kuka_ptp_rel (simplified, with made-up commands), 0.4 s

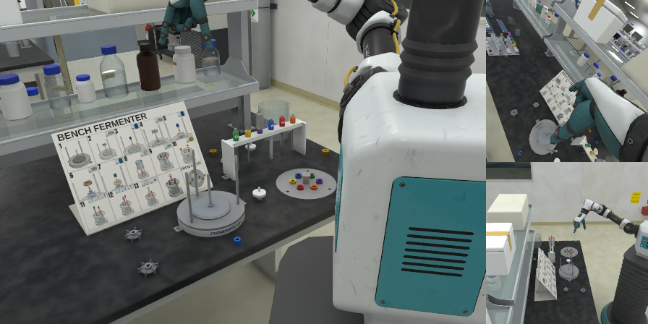R joints 31 103 113 97 -75 36, 400 -457 529, 9 13 -99, 98 -18 7, 72, tips 15 -12 123, 15 105 124, 6 44 74, -10 40 66, -21 39 60. Torso joints 448. Base. Camera 92 419 710, 19 -87 -46, -98 -19 -4

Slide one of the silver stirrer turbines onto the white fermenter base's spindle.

PTP_REL {A1 -3.36, A2 -17.16, A3 -2.99, A4 -18.83, A5 -2.51, A6 8.14}
GRIP(71.8)
SET_torso({t1 2.1})
